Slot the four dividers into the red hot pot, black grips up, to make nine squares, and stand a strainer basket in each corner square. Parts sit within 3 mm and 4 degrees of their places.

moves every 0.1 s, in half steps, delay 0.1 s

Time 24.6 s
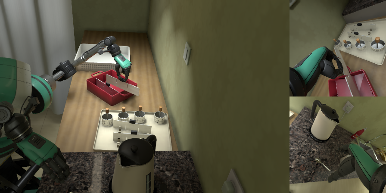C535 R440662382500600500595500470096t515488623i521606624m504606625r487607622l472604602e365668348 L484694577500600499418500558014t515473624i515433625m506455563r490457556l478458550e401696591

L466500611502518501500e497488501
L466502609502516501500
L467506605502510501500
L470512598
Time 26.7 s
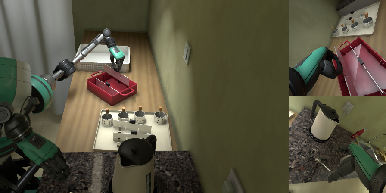C535 R440662382500600500595500470096t515488623i521606624m504606625r487607622l472604602e365668348 L473700614500600500426500568014t514472624i515433625m506455563r490457556l478458550e401694591

L499510502498504499500
L499510502498502499500
L499510502
L500510500
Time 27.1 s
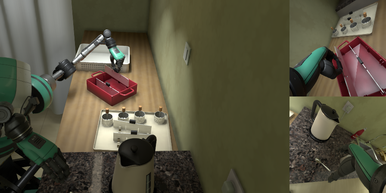C535 R440662382500600500595500470096t515488623i521606624m504606625r487607622l472604602e365668348 L473702614500600499428501569014t514472624i515433625m506455563r490457556l478458550e400695591

L500510500
L498508499
L498508499
L500508500
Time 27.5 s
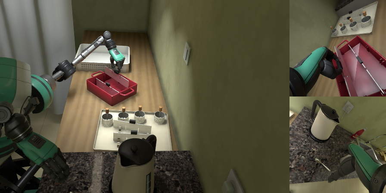C535 R440662382500600500595500470096t515488623i521606624m504606625r487607622l472604602e365668348 L473705614500600499428501569014t513472624i515433625m506455563r490457556l478458550e400696591

L500510500
L500510500
L498510499
L500498500
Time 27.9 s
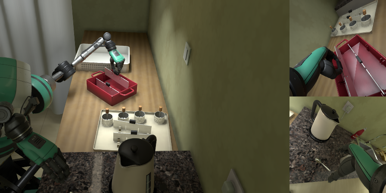C535 R440662382500600500595500470096t515488623i521606624m504606625r487607622l472604602e365668348 L473707614501600499428501569014t513472624i515433625m506455563r490457556l478458550e399698592

hold
hold
hold
L498498499
